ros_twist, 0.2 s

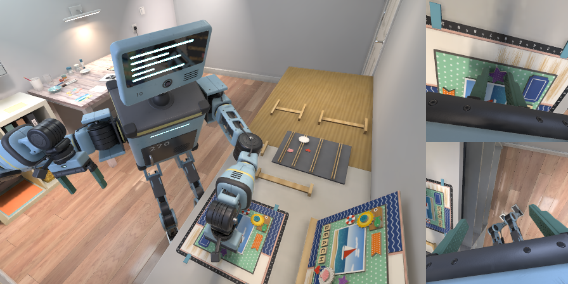R 302 -338 246, 21 13 -97, -48 -85 -22, 110. L 610 -6 29, 0 0 -100, -83 -56 0, 29. Base. Camera 958 -168 819, -71 32 -63, 46 89 -7

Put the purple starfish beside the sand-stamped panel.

right_twist: {linear: {x: 0.000, y: 0.000, z: 0.000}, angular: {x: 0.00, y: 0.00, z: 0.00}}
right_gripper: {position: 0.110}
left_twist: {linear: {x: 0.001, y: -0.001, z: -0.026}, angular: {x: 0.00, y: 0.00, z: 0.00}}
left_gripper: {position: 0.023}
cmd_vel: {linear: {x: 0.000, y: 0.000}, angular: {z: 0.00}}
